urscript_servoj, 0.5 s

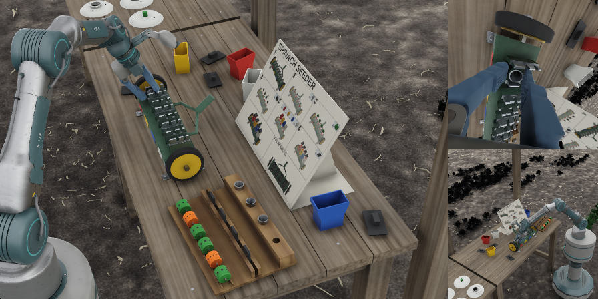R joints -35 41 77 -27 51 163, 659 333 113, 39 -16 -91, 84 -35 42, 29. Torso joints 115. Base. Camera -196 -1028 1196, 49 59 -64, 74 -67 -5
servoj([-0.6107, 0.7179, 1.3367, -0.4674, 0.8970, 2.8370])
rq_move(172)
set_torso([0.115])
set_base([0.000, 0.000, 0.0000])

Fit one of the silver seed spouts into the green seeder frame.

servoj([-0.5342, 0.7918, 1.1044, -0.1300, 1.1617, 2.5472])
